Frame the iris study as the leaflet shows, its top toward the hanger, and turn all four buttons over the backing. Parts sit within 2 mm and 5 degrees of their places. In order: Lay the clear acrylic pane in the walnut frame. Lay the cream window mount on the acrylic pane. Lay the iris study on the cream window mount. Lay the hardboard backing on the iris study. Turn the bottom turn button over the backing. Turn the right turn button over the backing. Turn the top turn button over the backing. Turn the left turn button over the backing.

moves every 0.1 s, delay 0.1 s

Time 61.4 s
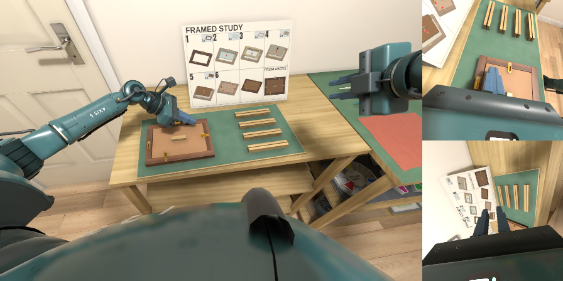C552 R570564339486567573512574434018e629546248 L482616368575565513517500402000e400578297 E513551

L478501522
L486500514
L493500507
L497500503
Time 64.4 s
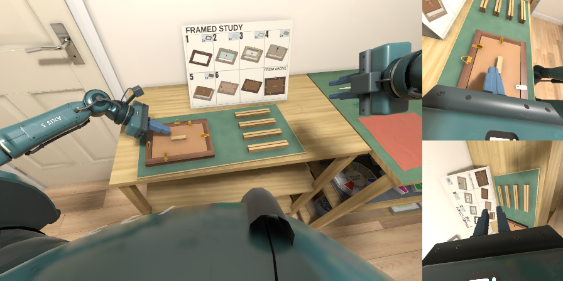C552 R570564339486567573512574434018e629546248 L461616353575565513517500402000e384570283 E513551

L465501473
L469500476500500500500
L474501480
L486508488
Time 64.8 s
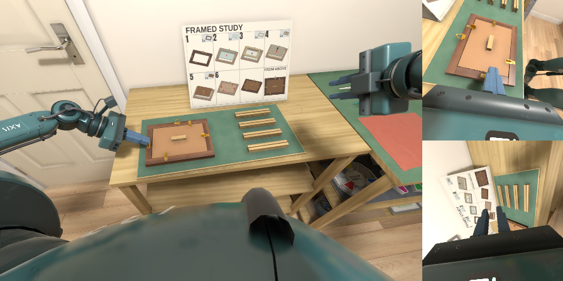C552 R570564339486567573512574434018e629546248 L447616342575564513518499402000e374557273 E513551

L499514496
L509511502
L514505504
L515501506
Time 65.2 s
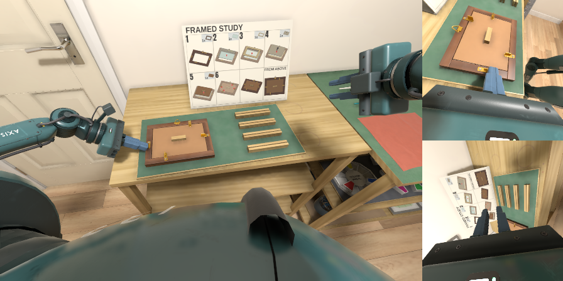C552 R570564339486567573512574434018e629546247 L447620341576564513517499402000e373557271 E513551

L514501508
L511501510
L507500510
L503500507
